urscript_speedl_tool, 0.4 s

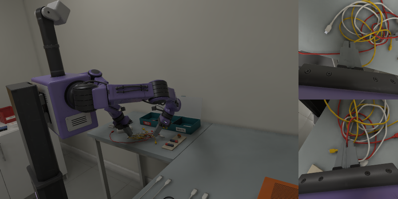R -25 530 1143, -60 80 -2, -3 0 100, 3. L -180 519 1160, 33 91 23, 87 -20 -45, 1. Base. Camera 573, -3 26 96, 99 12 0

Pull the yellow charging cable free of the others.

speedl(in_tool([0.000, 0.000, 0.000, 0.00, 0.00, 0.00]), a=5) # right
rq_move(255) # right
speedl(in_tool([0.001, -0.001, 0.000, 0.00, 0.00, 0.00]), a=5) # left
rq_move(255) # left
set_base([0.000, 0.000, 0.000])
